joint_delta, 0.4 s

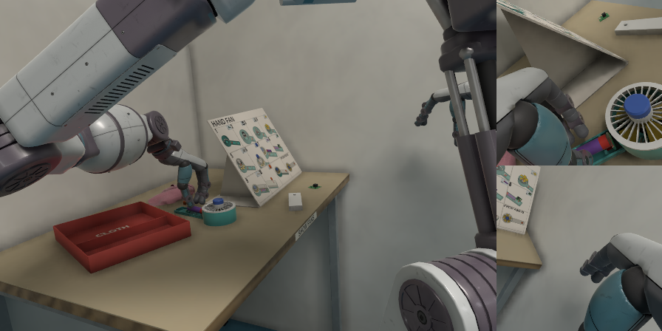R joints -4 32 24 134 43 -60 -2, 512 -396 180, 34 5 -94, 93 15 34, 119, tips 21 -14 152, 30 130 154, 6 130 154. L joints 33 58 -30 103 74 -54 -28, 613 329 47, 1 0 -100, -65 76 -1, 17, tips 21 -39 153, 30 -76 155, 5 -77 154. Torso joints 524. Base. Camera -432 378 358, 96 -20 -21, -22 -97 -8

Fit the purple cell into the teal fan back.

Rt500500500i500500500m500500500 L500500500500500500500490t500495500i500506500m500506500 B500500500
